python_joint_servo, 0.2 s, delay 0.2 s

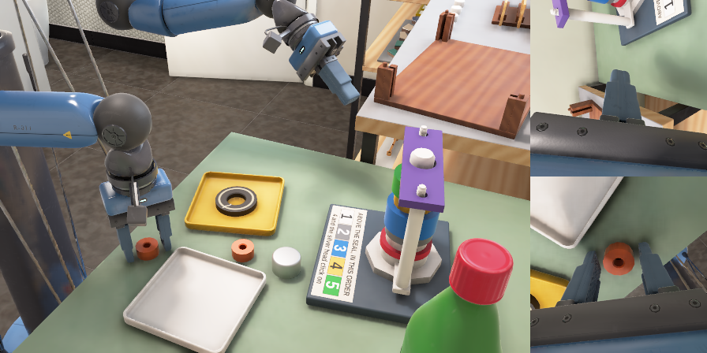R joints -12 -22 112 0 -90 -120, 294 -171 860, 0 0 -100, -75 -66 0, 48. L joints -1 -5 109 31 -57 53, 555 108 1021, 70 -45 -56, -47 30 -83, 0. Torso joints 806. Base. Camera 644 -693 1418, -23 78 -58, 96 28 -1
right.servo_j([-0.203, -0.378, 1.951, 0.004, -1.573, -2.089])
right.gripper.move(0.048)
left.servo_j([-0.025, -0.094, 1.909, 0.543, -0.989, 0.924])
left.gripper.move(0.000)
torso.move(0.806)
base.move(0.000, 0.000, 0.000)

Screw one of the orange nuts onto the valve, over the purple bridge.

right.servo_j([-0.202, -0.381, 1.951, 0.004, -1.570, -2.090])
right.gripper.move(0.029)
